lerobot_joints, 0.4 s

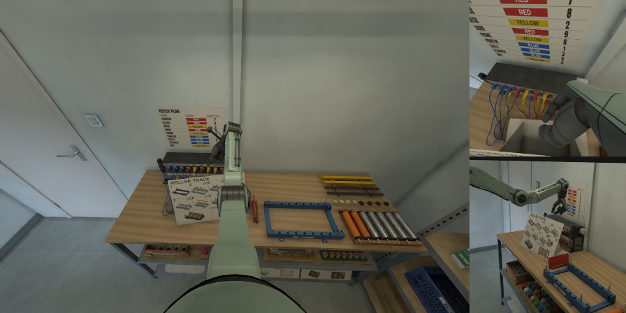R joints -1 54 54 21 -94 27, 791 140 323, -39 52 -76, 86 -9 -50, 1, tips 20 39 148, 23 64 149, 8 53 76, -13 51 68. Torso joints 825. Base. Head 0 41. Camera 115 0 963, 75 0 -66, 0 -100 0
{"j1.pos": -1.2, "j2.pos": 54.1, "j3.pos": 53.8, "j4.pos": 21.3, "j5.pos": -94.2, "j6.pos": 27.1, "grip.pos": 1, "thumb_x.pos": 20.1, "thumb_y.pos": 39.1, "thumb_z.pos": 148.0, "index_x.pos": 23.0, "index_y.pos": 64.3, "index_z.pos": 148.8, "middle_x.pos": 8.0, "middle_y.pos": 53.5, "middle_z.pos": 76.5, "ring_x.pos": -13.5, "ring_y.pos": 51.0, "ring_z.pos": 68.5, "t1.pos": 824.7, "forward.pos": 0.0, "left.pos": 0.0, "turn_left.pos": 0.0, "pan.pos": 0.2, "tilt.pos": 41.4}

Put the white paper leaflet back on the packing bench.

{"j1.pos": -1.2, "j2.pos": 57.4, "j3.pos": 52.9, "j4.pos": 21.4, "j5.pos": -96.5, "j6.pos": 28.0, "grip.pos": 22, "thumb_x.pos": 19.9, "thumb_y.pos": 23.5, "thumb_z.pos": 148.3, "index_x.pos": 19.8, "index_y.pos": 85.8, "index_z.pos": 149.6, "middle_x.pos": 8.0, "middle_y.pos": 50.6, "middle_z.pos": 87.3, "ring_x.pos": -13.5, "ring_y.pos": 48.7, "ring_z.pos": 78.9, "t1.pos": 824.6, "forward.pos": -0.1, "left.pos": 0.0, "turn_left.pos": 0.0, "pan.pos": 0.2, "tilt.pos": 41.4}
